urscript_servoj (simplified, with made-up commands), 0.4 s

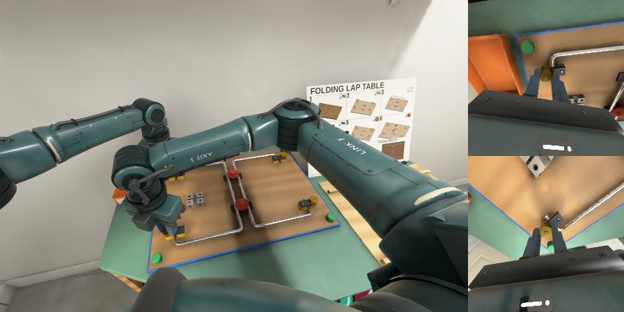R joints 85 5 -95 98 -95 86 128, 362 59 51, -1 -1 -100, -58 -82 1, 23. L joints 87 9 -96 60 92 -82 -155, 562 39 51, 0 -1 -100, -43 -90 1, 23. Torso joints 337. Base. Head -19 41. Camera 109 -28 472, 71 -24 -66, -32 -95 0
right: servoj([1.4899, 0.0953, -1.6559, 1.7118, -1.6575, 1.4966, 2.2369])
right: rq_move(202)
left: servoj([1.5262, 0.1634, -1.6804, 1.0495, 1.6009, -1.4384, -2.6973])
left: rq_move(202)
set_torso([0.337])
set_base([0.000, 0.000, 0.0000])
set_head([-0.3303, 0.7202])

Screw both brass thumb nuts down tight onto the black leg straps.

right: rq_move(167)
left: servoj([1.5273, 0.1612, -1.6829, 1.0487, 1.5961, -1.4416, -2.7049])
left: rq_move(170)
set_base([0.000, 0.000, 0.0002])
